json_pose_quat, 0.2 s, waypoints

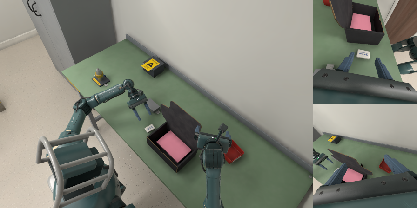R 539 -217 349, 72 44 -54, 54 -84 3, 110. L 500 188 78, -12 -78 -61, -99 17 -1, 62. Base. Camera 50 -397 1136, 42 45 -79, 73 -68 0
{"right": {"position": [0.539, -0.217, 0.349], "rotation": [0.121, -0.841, -0.253, -0.462], "gripper": 0.110}, "left": {"position": [0.500, 0.188, 0.078], "rotation": [0.334, 0.576, -0.687, 0.290], "gripper": 0.062}, "base": [0.000, 0.000, 0.000]}

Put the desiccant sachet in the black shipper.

{"left": {"position": [0.499, 0.180, 0.065], "rotation": [0.333, 0.577, -0.687, 0.289], "gripper": 0.080}}
